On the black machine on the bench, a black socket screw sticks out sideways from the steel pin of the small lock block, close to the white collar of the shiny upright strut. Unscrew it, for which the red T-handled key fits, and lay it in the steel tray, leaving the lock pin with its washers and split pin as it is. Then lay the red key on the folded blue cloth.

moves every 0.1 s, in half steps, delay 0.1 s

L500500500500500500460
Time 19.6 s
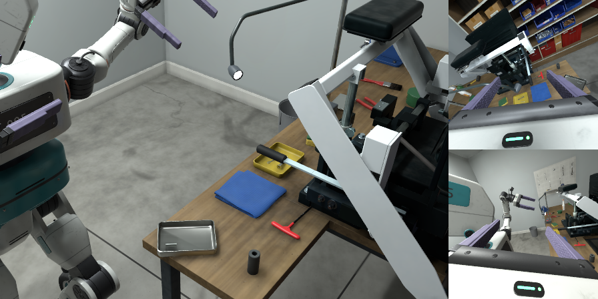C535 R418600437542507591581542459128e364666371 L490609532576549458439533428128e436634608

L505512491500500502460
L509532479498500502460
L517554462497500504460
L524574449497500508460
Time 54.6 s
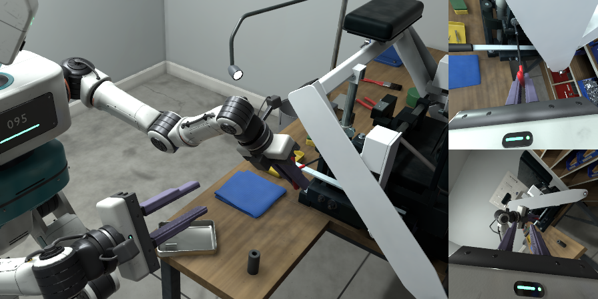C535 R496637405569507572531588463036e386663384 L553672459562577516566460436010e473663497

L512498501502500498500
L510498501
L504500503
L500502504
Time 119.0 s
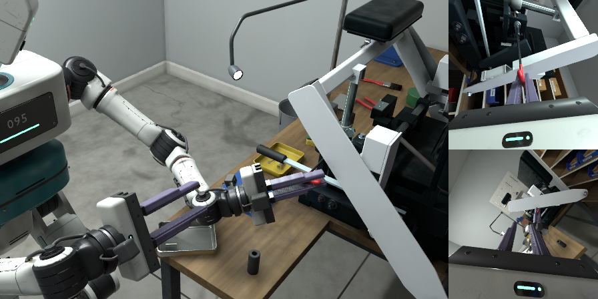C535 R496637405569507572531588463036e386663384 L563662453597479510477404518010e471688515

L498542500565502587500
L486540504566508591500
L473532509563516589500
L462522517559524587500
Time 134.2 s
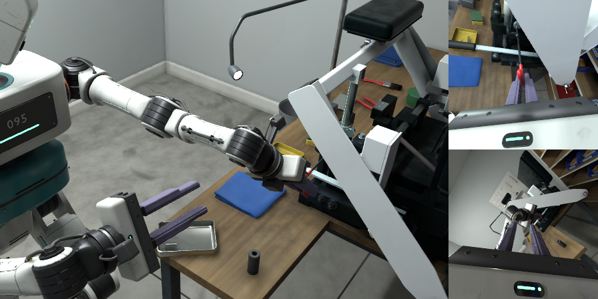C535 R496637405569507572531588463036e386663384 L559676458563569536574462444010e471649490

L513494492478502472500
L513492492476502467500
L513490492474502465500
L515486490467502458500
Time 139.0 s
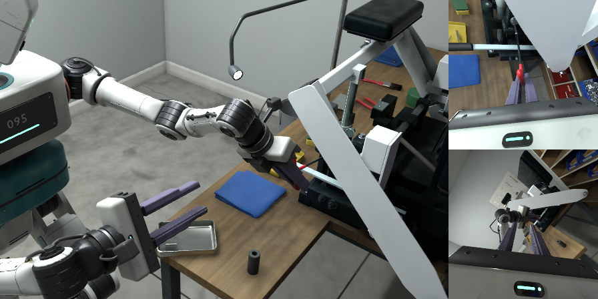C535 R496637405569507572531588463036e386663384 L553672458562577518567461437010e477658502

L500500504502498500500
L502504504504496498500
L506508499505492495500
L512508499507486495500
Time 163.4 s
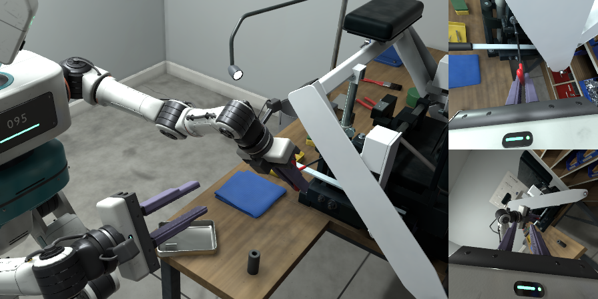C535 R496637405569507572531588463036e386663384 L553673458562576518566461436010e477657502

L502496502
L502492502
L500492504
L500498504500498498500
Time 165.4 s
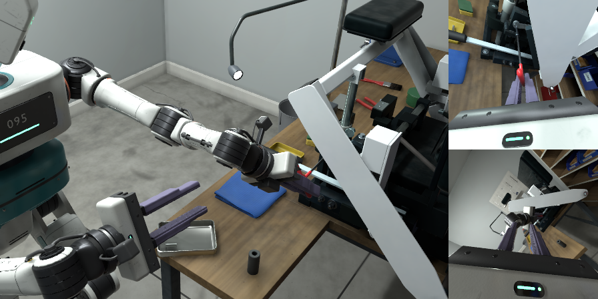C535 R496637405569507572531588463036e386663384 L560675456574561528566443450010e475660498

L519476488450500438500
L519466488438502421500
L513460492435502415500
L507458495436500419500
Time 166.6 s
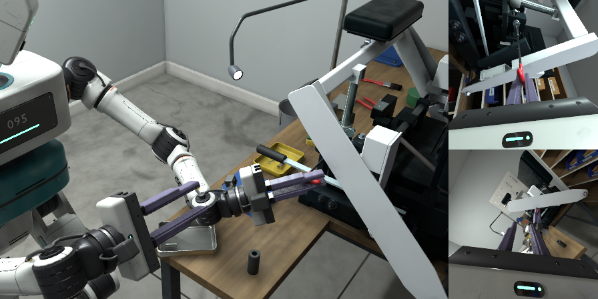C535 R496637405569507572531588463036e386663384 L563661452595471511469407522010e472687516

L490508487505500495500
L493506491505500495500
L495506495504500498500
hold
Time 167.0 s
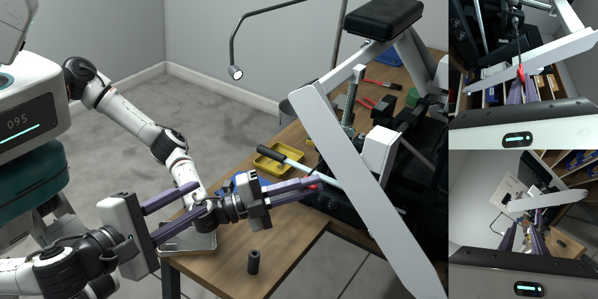C535 R496637405569507572531588463036e386663384 L561662450594468509467408518010e471687514

L500500498502500500500
hold
hold
R505508505498502502500 L486506500505500495500
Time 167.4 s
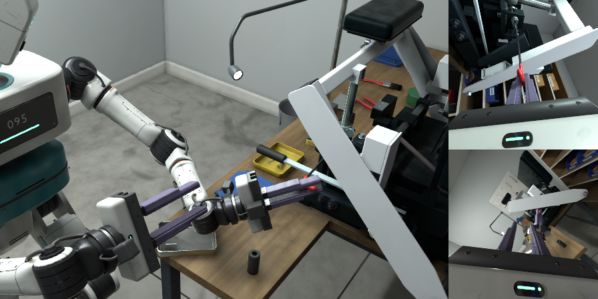C535 R496637405569507572531588463036e386663384 L561662450594468509466407517010e471688514

R509516511498506502500 L469514498513502490500
R514524516499510504500 L455522495521506487500
R516528518497512504500 L447524492527510489500
R517532522497512506500 L449522492530516494500
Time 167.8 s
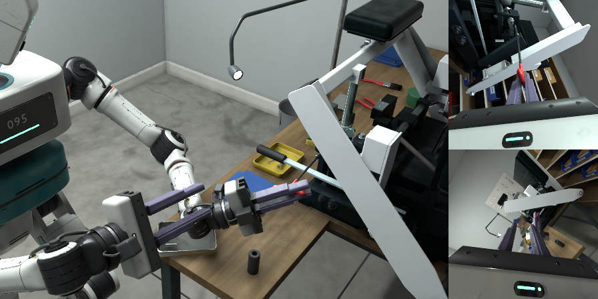C535 R498641408572510568526588460036e385666384 L553666449592461502461408508010e471691519

R519532520497514506500 L457516495528522499500
R519532520497514506500 L463514496527524503500
R517532522495512507500 L463514494527524503500
R517532522495512507500 L463516494527524503500e511480571
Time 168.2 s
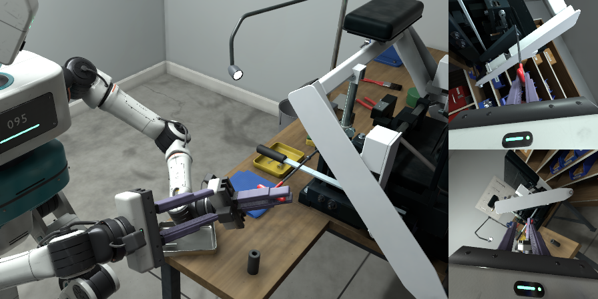C535 R502648413578515561518588455036e383670384 L544670448590463479461408495010e472693534

R519532520497514504500 L463516496527524505500
R519532520497514504500e499516506 L463516496527524505500
R517534520497512506500 L463520494527524505500
R517532520497512506500 L463524496527524503500
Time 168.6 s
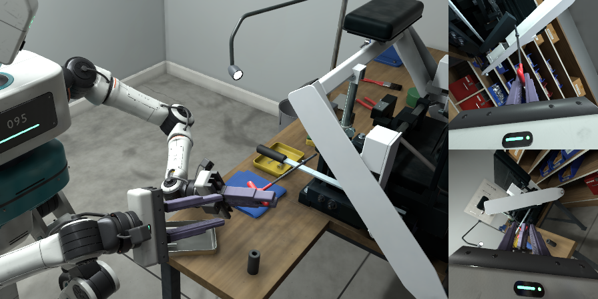C535 R505654417582519553511587452036e382673384 L536673447586471459462409484010e473688550

R517532520497514506500 L461524497527524503500
R519532520497514506500 L459526497527524505500
R519532520497512506500 L462528499527524505500
R517532522495512507500 L462532499527526505500
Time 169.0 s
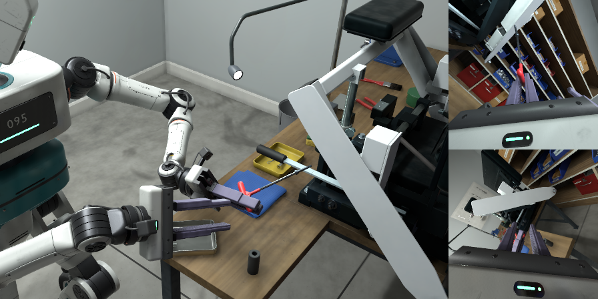C535 R509661421586525544501586449036e382674385 L528678446578484439461412473010e474681562

R517532520495514507500 L460534499527526505500
R517532520497514506500 L460536499527524503500
R517532520497512506500 L460540501527524503500
R517532520497512506500 L460540501527524505500
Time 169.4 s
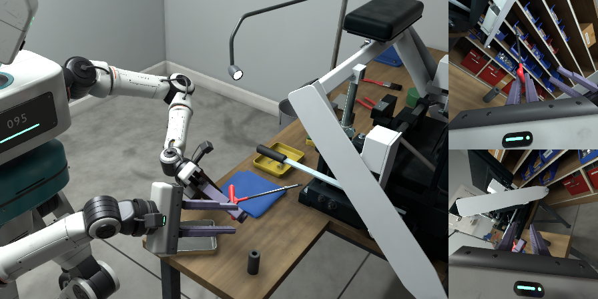C535 R513669426589531534491584446036e384675387 L518687446564502423457418462010e473673571

R517532520497514506500 L458540501527524505500
R517534520497514506500 L458542503527524505500
R516532518495514507500 L458542505527524505500
R514528518495512507500 L462538503525522505500
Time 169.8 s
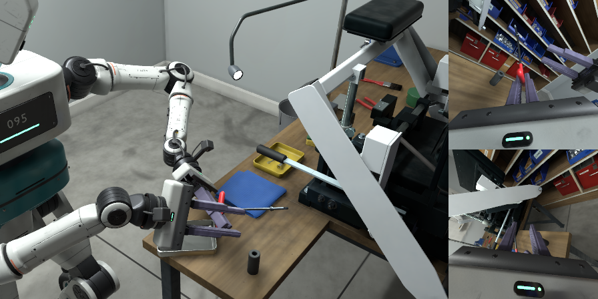C535 R517676430590535525483582446036e388676392 L510695446550518416453424455010e472666576

R512526517497510504500 L466534502521520504500
R509518511498508502500 L476526503514514502500
R505512505 L488514503510508501500
R500504504500502502500 L494506501
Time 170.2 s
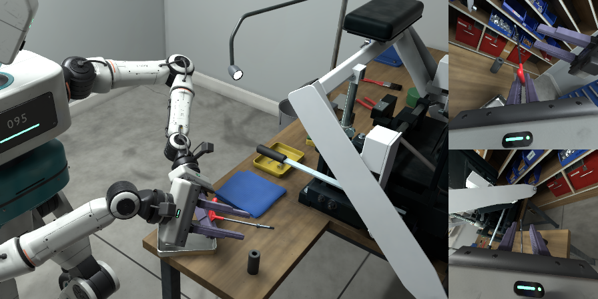C535 R520681434591539517476580445036e391678397 L502703447537533413448430451010e473661578

hold
R500498500
hold
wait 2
R512504502498496496500
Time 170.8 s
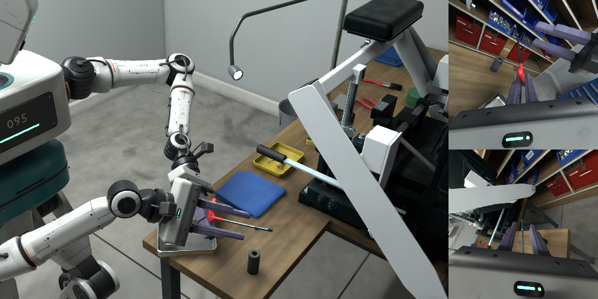C535 R520682434590540516475580445036e392678397 L502703447536535414447431450010e473660578

R525510505493492495500
R535516508491488493500
R541518509491488491500
R537516507495492493500
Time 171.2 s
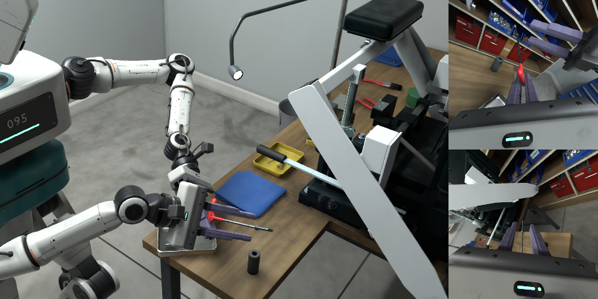C535 R524684435591537520481578441036e394677399 L502703447536535414447431450010e473660578

R531512506498496496500
R525510505
R521508505
R515504504500500500500
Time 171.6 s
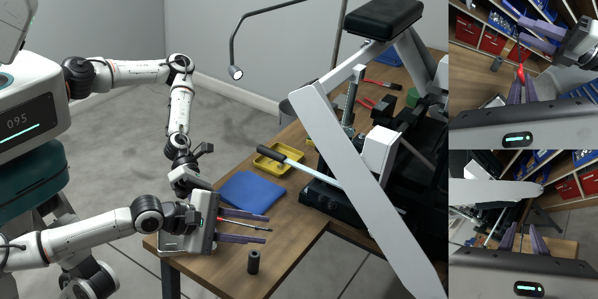C535 R532687436591535523486577438036e398675404 L502703447536535414447431450010e473660578

R508502503
hold
hold
hold
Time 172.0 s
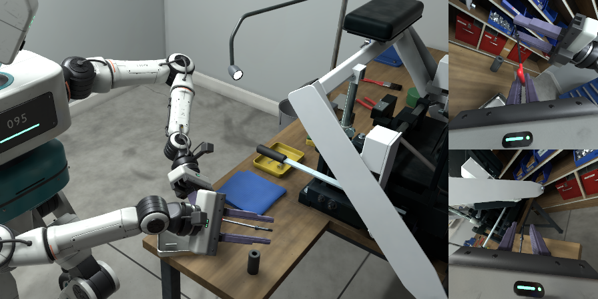C535 R534687437591535523486577438036e399674406 L502703447536535414447431450010e473660578

R500500500500500500464
hold
hold
hold
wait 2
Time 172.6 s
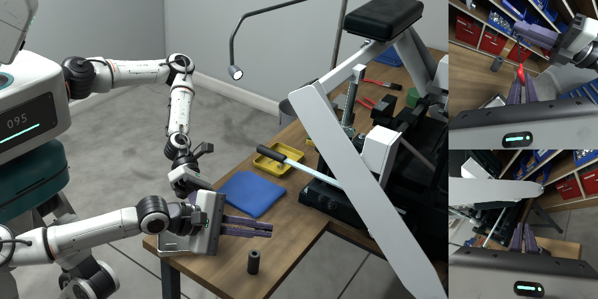C535 R534687437591535523486577438003e399674406 L502703447536535414447431450010e473660578

hold
hold
L493502505
L483502512500500502500
L479496523499498508500
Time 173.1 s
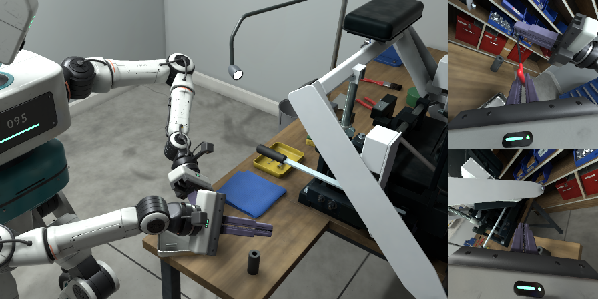C535 R534687437591535523486577438003e399674406 L502703447537535414447431450010e473660578

R498500500498498500500 L480484531498494514500
R489506505494494501500 L492466531495492523500
R479510511488488501500 L507450527494488529500
R468518516482480502500 L515446524494486531500
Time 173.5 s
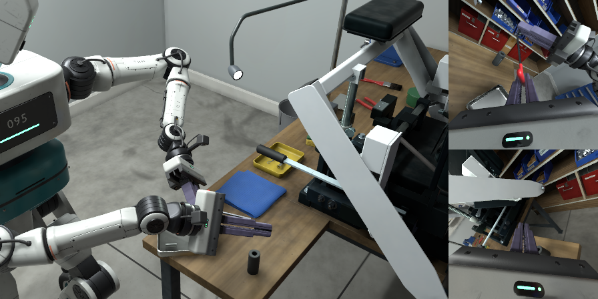C535 R533688437590535524487576436004e399674405 L498700453536537414457425450010e469656584

R458520519478474503500 L515446524494486531500
R454522522476474503500 L515446524494486533500
R457522523474474503500 L515444522494486533500
R457524523474472503500 L515446520492486531500
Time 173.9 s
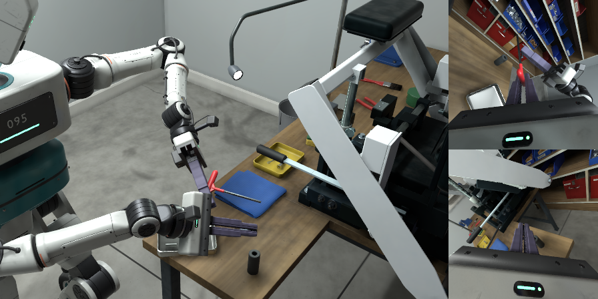C535 R525692441585541532498565424004e395674399 L501688459536541416482415450010e465650589

R457524523476472503500 L512446519492486531500
R457524523476472503500 L514446514494486533500
R459522525474472503500 L514446512494486533500
R461522525474474503500 L511446509494486533500
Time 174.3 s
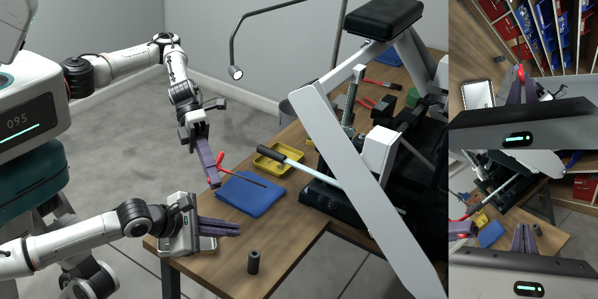C535 R515697446577550540513549414004e393673395 L504676463534545418508411454010e463648591

R461524527476474503500 L511446509494486533500
R461524529476474503500 L511446505494486531500
R463524531474472503500 L511446505492486531500
R463524531474472503500 L512444502492486531500
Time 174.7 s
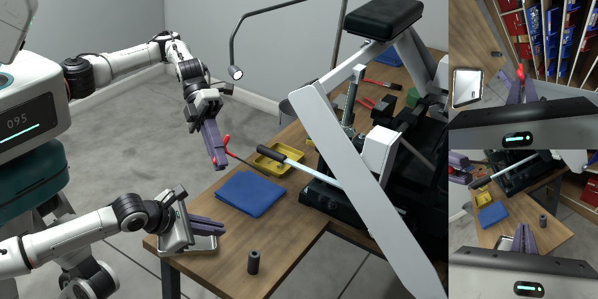C535 R506702452568559544530533410004e392671393 L507664465531550419534415461010e465646590

R466522532476474503500 L512444502494486531500
R466524534476474503500 L512446501494486531500
R468524534476474503500 L510446501494484531500e515482478
R468522534474474503500 L510444501494484531500e515478478
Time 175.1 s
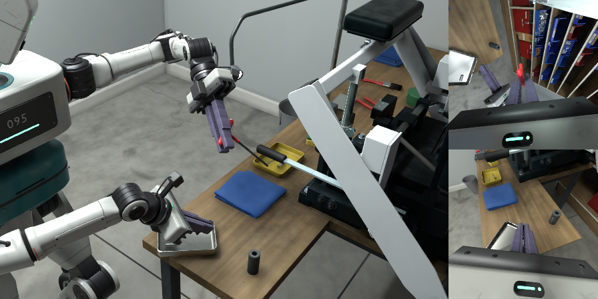C535 R499707459557569545548516414004e394669394 L509652465527552419557424470010e468644586

R468522532476474503500 L510446501494486529500
R475518527480478502500 L510456501495490525500
R482514520486484502500 L508468499496492519500
R489508511492492501500 L504482500497494510500
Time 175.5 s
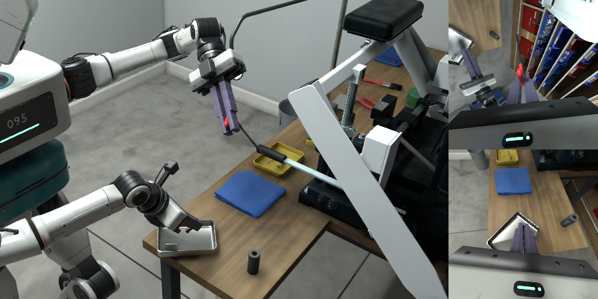C535 R493712465549576542562504421004e397666397 L511642466524554419574436479010e471640581

hold
hold
R500500500500500500500 L500500500
R500502500
R500512500
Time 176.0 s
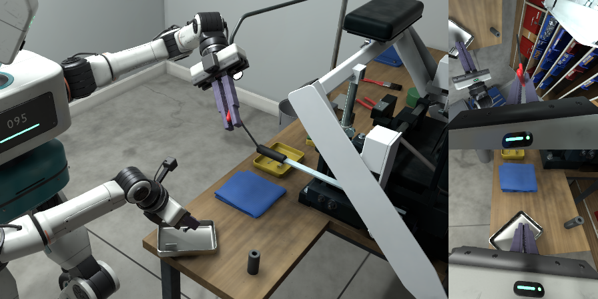C535 R491713467546579541566500425004e398665398 L512638465523554419579441483010e472640580

R500524500
R500538500
R500544500
R500536500
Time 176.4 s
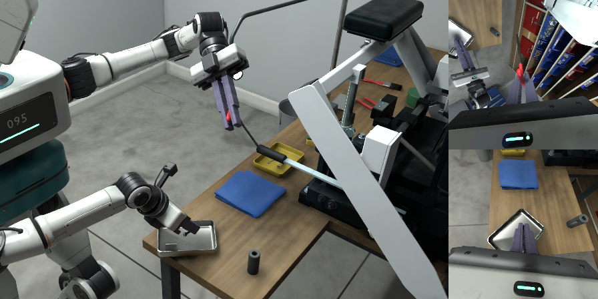C535 R491717468546579541566500425004e397668399 L512638465523554419579441483010e472640580

R500524500
R500512500
R500506500
hold
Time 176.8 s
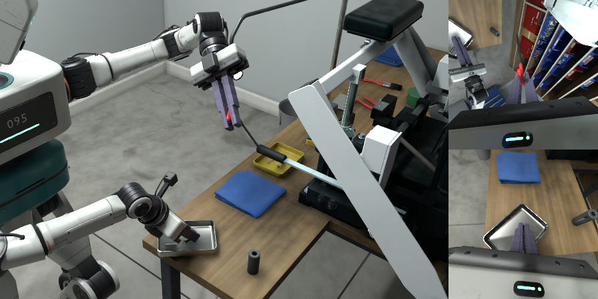C535 R491724468546579541566500425004e397671399 L512638465523554419579441483010e472640580

hold
R500500500
hold
R500500500500500500531
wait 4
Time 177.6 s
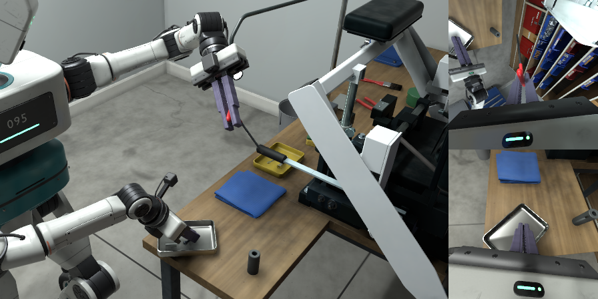C535 R491724467546579541566500425004e397671399 L512638465523554419579441483010e472640580

hold
hold
hold
R498482496
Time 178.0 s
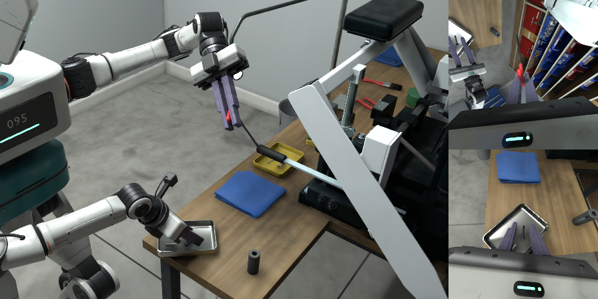C535 R491724468546579541566500425035e397671399 L512638465523554419579441483010e472640580

R495460495
R495436493500498496500
R501420492501498490500
R515410494504496479500e495466478
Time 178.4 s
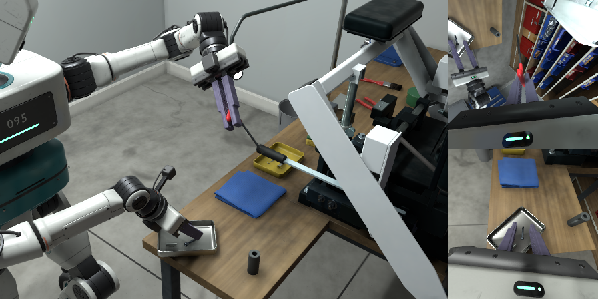C535 R490716466547578541566499425035e396667397 L512638465523554419579441483010e472640580

R532410498505492471500
R543412503504490465500
R545416505504492463500
R545416503505492461500
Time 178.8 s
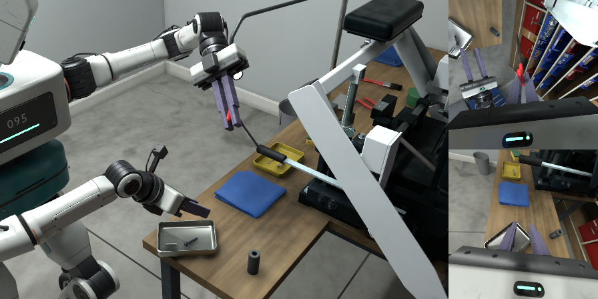C535 R496697466559567545569488428035e395662393 L512638465523554419579441483010e472640580

R545418503505492461500
R545418503504492463500
R543416505504492463500
R541414505505492461500
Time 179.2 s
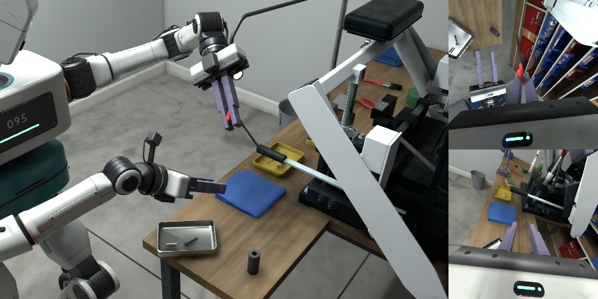C535 R505681467571549550567472432035e395662393 L512638465523554419579441483010e472640580

R539418503506492463500
R537424504504492465500
R532434502504492469500
R522452501503494477500
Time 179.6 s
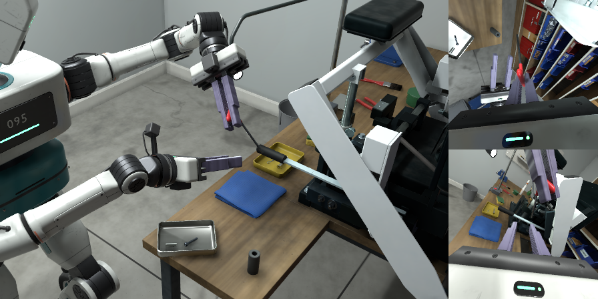C535 R513663468578527557562457435035e397663396 L512638465523554419579441483010e472640580

R514472500502498486500
R506488501
hold
hold
